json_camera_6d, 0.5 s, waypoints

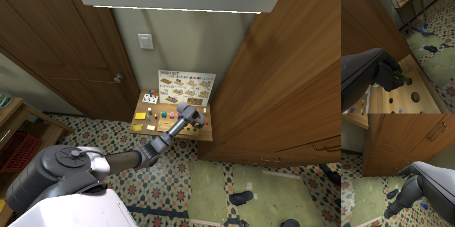R 310 581 556, 0 50 87, 71 -61 35, 96, tips 15 -12 123, 26 105 124, 5 106 125, -16 106 122, -40 102 103. L 186 93 817, 2 51 86, -100 -7 6, 15, tips 14 -30 124, 22 -61 125, 5 -60 125, -12 -43 56, -28 -40 51. Base. Head 45 60. Camera 856, 0 -50 -87
{"right": {"position": [0.310, 0.581, 0.556], "rotation": [-0.703, -0.615, 0.355, 0.711, -0.609, 0.352], "gripper": 0.096, "thumb": [0.015, -0.012, 0.123], "index": [0.026, 0.105, 0.124], "middle": [0.005, 0.106, 0.125], "ring": [-0.016, 0.106, 0.122], "little": [-0.040, 0.102, 0.103]}, "left": {"position": [0.186, 0.093, 0.817], "rotation": [-0.091, 0.854, -0.512, -0.996, -0.070, 0.061], "gripper": 0.015, "thumb": [0.014, -0.030, 0.124], "index": [0.022, -0.061, 0.125], "middle": [0.005, -0.060, 0.125], "ring": [-0.012, -0.043, 0.056], "little": [-0.028, -0.040, 0.051]}, "base": [0.000, 0.000, 0.000], "head": [0.790, 1.045]}

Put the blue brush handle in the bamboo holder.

{"right": {"position": [0.310, 0.581, 0.556], "rotation": [-0.704, -0.615, 0.355, 0.711, -0.609, 0.353], "gripper": 0.096, "thumb": [0.015, -0.012, 0.123], "index": [0.026, 0.105, 0.124], "middle": [0.005, 0.106, 0.125], "ring": [-0.016, 0.106, 0.122], "little": [-0.040, 0.102, 0.103]}, "left": {"position": [0.186, 0.085, 0.807], "rotation": [-0.091, 0.855, -0.511, -0.996, -0.069, 0.061], "gripper": 0.023, "thumb": [0.015, -0.028, 0.124], "index": [0.023, -0.065, 0.125], "middle": [0.005, -0.066, 0.125], "ring": [-0.012, -0.041, 0.065], "little": [-0.027, -0.038, 0.059]}, "base": [0.000, 0.000, 0.000], "head": [0.790, 1.045]}
